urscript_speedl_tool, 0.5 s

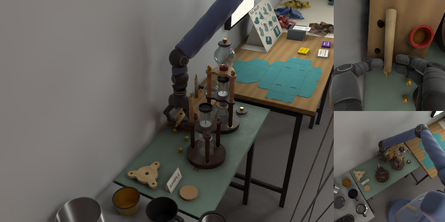R -3 953 1287, -6 100 3, 91 6 -40, 28, tips 0 -26 159, 15 24 159, -15 24 160. Base. Camera 946, -4 56 83, 100 7 0

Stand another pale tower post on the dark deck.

speedl(in_tool([0.000, 0.000, 0.000, 0.00, 0.00, 0.00]), a=5)
rq_move(233)
set_thumb([0.000, 0.011, 0.000])
set_index([0.000, -0.013, 0.000])
set_middle([0.000, -0.015, 0.000])
set_base([0.000, 0.000, 0.000])
